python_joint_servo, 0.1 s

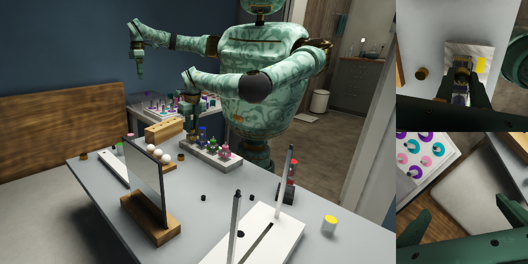R joints 106 88 -84 111 142 -129 95, 377 -465 1056, -1 0 -100, 42 91 0, 110. L joints 86 1 -95 98 110 -105 -146, 367 -68 890, 0 0 -100, -99 11 0, 24. Torso joints 313. Base. Camera 946 617 1275, -61 -68 -41, -75 66 2
right.servo_j([1.848, 1.536, -1.473, 1.941, 2.476, -2.249, 1.659])
right.gripper.move(0.110)
left.servo_j([1.494, 0.022, -1.657, 1.702, 1.921, -1.833, -2.551])
left.gripper.move(0.024)
torso.move(0.313)
base.move(0.000, 0.000, 0.000)

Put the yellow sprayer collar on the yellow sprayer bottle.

left.servo_j([1.493, 0.021, -1.657, 1.700, 1.921, -1.833, -2.553])
left.gripper.move(0.036)
